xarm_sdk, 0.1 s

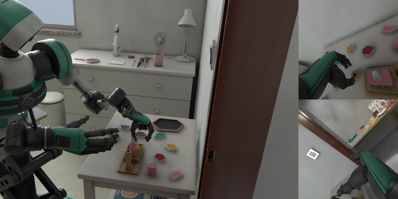R 584 -93 300, 10 99 -8, 99 -10 -5, 96, tips 15 -12 123, 21 106 124, 4 106 125, -13 107 122, -28 104 102. L 513 260 50, 1 -1 -100, -70 -71 0, 36, tips 15 -21 125, 24 -72 126, 7 -72 125, -10 -40 66, -22 -39 60. Camera 1058 -648 708, -45 79 -41, 86 51 4
right.set_servo_cartesian([583.6, -93.1, 300.4, -144.3, -84.6, 48.5])
right.set_gripper_position(850)
right.move_thumb(14.9, -12.0, 123.1)
right.move_index(21.1, 105.6, 124.2)
right.move_middle(3.9, 106.3, 125.3)
right.move_ring(-12.6, 106.7, 121.6)
right.move_little(-28.1, 104.4, 102.2)
left.set_servo_cartesian([513.4, 259.7, 49.9, 180.0, -0.9, -44.5])
left.set_gripper_position(319)
left.move_thumb(14.8, -20.8, 124.6)
left.move_index(23.8, -71.8, 125.7)
left.move_middle(6.5, -72.0, 125.4)
left.move_ring(-9.7, -40.3, 66.0)
left.move_little(-21.6, -38.8, 59.5)

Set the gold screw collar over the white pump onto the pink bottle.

right.set_servo_cartesian([583.3, -93.0, 300.6, -144.6, -84.7, 48.8])
left.set_servo_cartesian([512.7, 259.9, 48.9, 179.9, -0.2, -44.1])
left.set_gripper_position(317)
left.move_thumb(14.8, -21.7, 124.1)
left.move_index(23.7, -71.0, 125.2)
left.move_middle(6.5, -72.2, 125.4)
left.move_ring(-9.7, -40.4, 65.4)
left.move_little(-21.1, -39.6, 58.8)
